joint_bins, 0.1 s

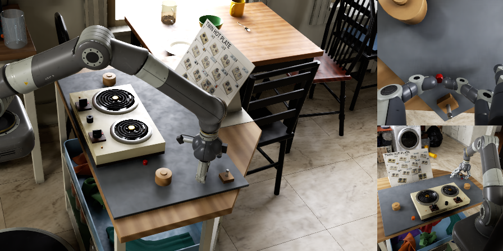R joints 31 53 4 71 -18 65 -95, 666 -315 890, 3 4 -100, 65 76 5, 8, tips 0 -18 158, 30 112 167, 0 14 160, -30 111 168. Torso joints 763. Base. Camera -41 -1405 2050, 40 70 -59, 89 -45 8

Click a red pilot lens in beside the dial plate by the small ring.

128 127 128 127 127 131 127 0 128 128 128 128 126 129 128 128 128 128 128 128 128 128 128 128
